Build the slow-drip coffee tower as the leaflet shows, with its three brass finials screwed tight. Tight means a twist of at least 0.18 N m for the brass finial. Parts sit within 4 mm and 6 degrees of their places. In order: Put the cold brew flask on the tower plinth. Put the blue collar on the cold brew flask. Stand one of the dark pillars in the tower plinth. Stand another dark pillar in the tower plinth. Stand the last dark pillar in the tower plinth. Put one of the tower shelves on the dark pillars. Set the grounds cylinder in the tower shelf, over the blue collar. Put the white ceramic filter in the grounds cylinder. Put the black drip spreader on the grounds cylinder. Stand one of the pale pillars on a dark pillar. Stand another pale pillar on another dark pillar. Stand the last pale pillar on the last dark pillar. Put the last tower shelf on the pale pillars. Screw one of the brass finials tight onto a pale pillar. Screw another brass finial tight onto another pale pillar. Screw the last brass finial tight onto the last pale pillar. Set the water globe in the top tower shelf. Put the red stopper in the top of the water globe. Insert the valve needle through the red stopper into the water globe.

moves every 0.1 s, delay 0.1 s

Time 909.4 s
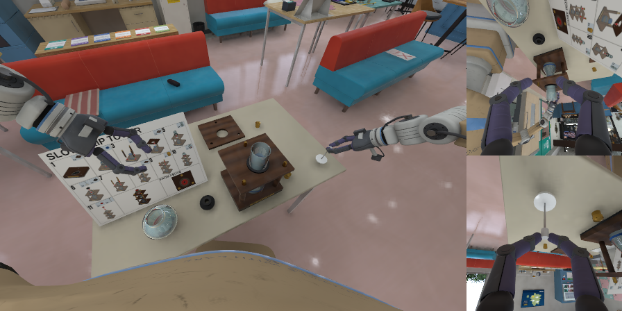C554 R597626353460582541429500430007t500489645i500512646e625540274 L442584309557582506490500600040t500528646i500472647e362525265 E504554

R470448488500493500500
R464446486499493500500
R462448485499492500500e497470498
R460449485499492500500
R458451484499492500500
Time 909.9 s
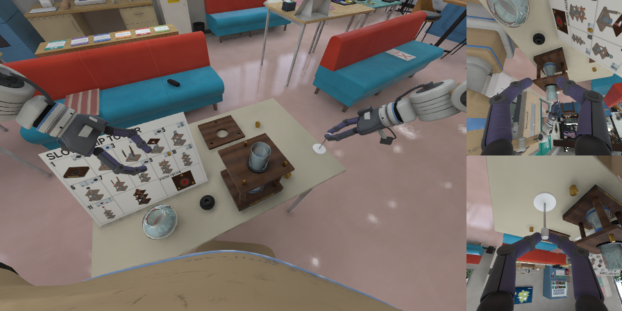C554 R581600347455582536437501422007t500489645i500512646e628526270 L442584309557582506490500600040t500528646i500472647e362525266 E504554

R455452482499492500500
R453454482499492500500
R452457482500492501500
R449458481500491501500
R450461480499491500500e479475510
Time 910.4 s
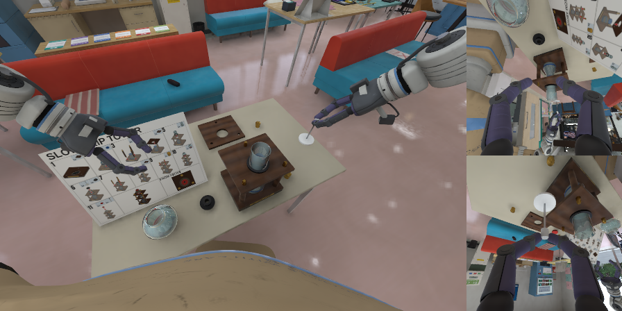C554 R557577338451582530448501414007t500489645i500512646e624513270 L442584309557582506490500600040t500528646i500472647e362525266 E504554

R448464479499491500500e476475511
R446468478500490500500e474478513
R448476480500490501500e474483514
R454486482500490501500
R464497485500492501500
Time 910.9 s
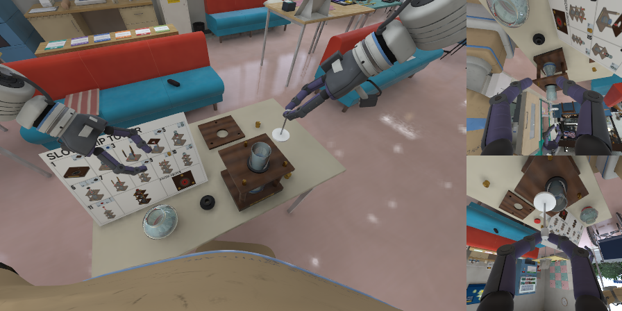C554 R530562328447582521463500407007t500489645i500512646e612502276 L442584309557582506490500600040t500528646i500472647e363525266 E504554

R475507489500494501500
R486512494500495501500
R496514497
R500510498
R501505498
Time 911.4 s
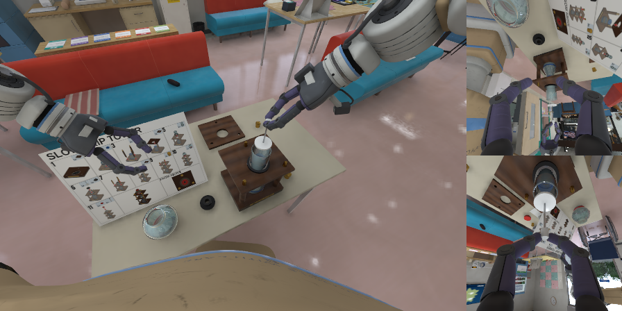C554 R521566324445582516471500404007t500489645i500512646e606502281 L442584309557582506490500600040t500528646i500472647e363525266 E504554

hold
hold
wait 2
R502499499
hold
R502499499
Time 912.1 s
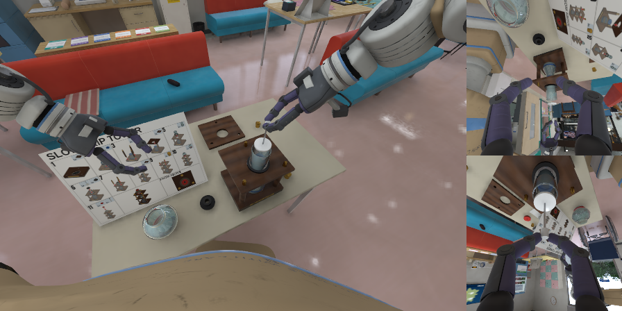C554 R521567324445582516471500404007t500489645i500512646e606503282 L442584309557582506490500600040t500528646i500472647e363525266 E504554

hold
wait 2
R500504499
R500508499499500500500
R500510499
R500509499
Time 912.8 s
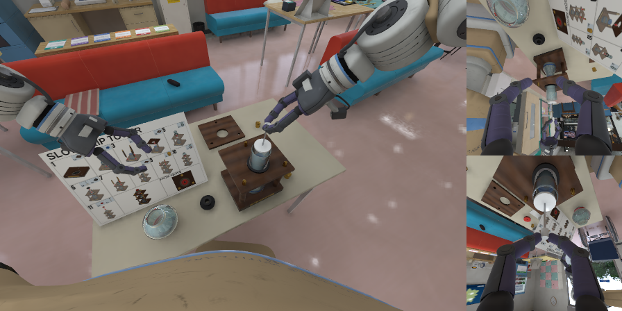C554 R521569324445582516471499404007t500489645i500512646e606504282 L442584309557582506490500600040t500528646i500472647e363525266 E504554

R501508498
R501507498
hold
hold
R501499499
